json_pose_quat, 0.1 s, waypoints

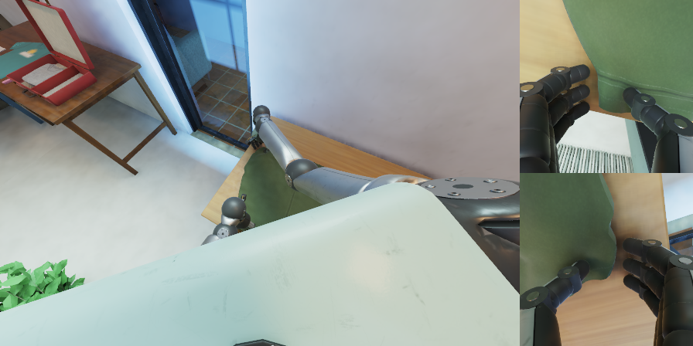R 648 -201 27, 0 -1 -100, 88 47 -1, 35, tips 0 -27 145, 23 26 146, 0 26 146, -23 26 146. L 286 9 28, 0 0 -100, -56 -83 0, 35, tips 0 27 145, 23 -26 146, 0 -26 147, -23 -26 146. Base. Head -18 62. Camera 116 -20 795, 44 -14 -88, -31 -95 0
{"right": {"position": [0.648, -0.201, 0.027], "rotation": [0.000, -0.516, -0.856, 0.004], "gripper": 0.035, "thumb": [0.000, -0.027, 0.145], "index": [0.023, 0.026, 0.146], "middle": [0.000, 0.026, 0.146], "ring": [-0.023, 0.026, 0.146]}, "left": {"position": [0.286, 0.009, 0.028], "rotation": [0.001, 0.956, -0.292, -0.001], "gripper": 0.035, "thumb": [0.000, 0.027, 0.145], "index": [0.023, -0.026, 0.146], "middle": [0.000, -0.026, 0.147], "ring": [-0.023, -0.026, 0.146]}, "base": [0.000, 0.000, 0.000], "head": [-0.312, 1.082]}

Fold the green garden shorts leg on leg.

{"right": {"position": [0.648, -0.201, 0.019], "rotation": [0.000, -0.516, -0.857, 0.003], "index": [0.023, 0.026, 0.147]}, "left": {"position": [0.286, 0.009, 0.020], "ring": [-0.023, -0.026, 0.147]}, "head": [-0.307, 1.082]}
